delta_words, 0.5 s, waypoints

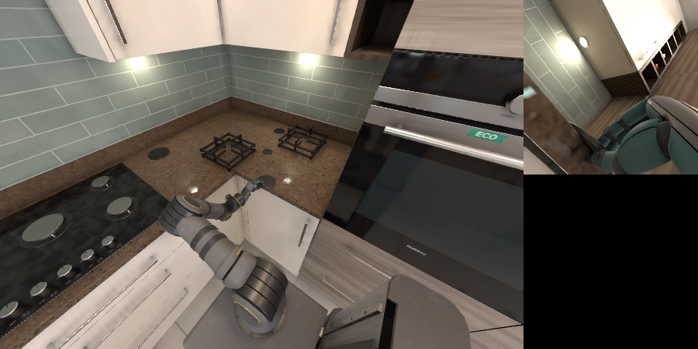R -3 611 586, 75 36 56, 29 -93 21, 4, tips 13 29 105, 17 45 105, 4 46 105. Base. Head -54 43. Camera 619, 0 68 73, 100 0 0

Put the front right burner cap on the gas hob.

R right 5 up 35 away 4 tipnear 1 tipleft 1 close 4t503524489i499486494m500490495 B500500500
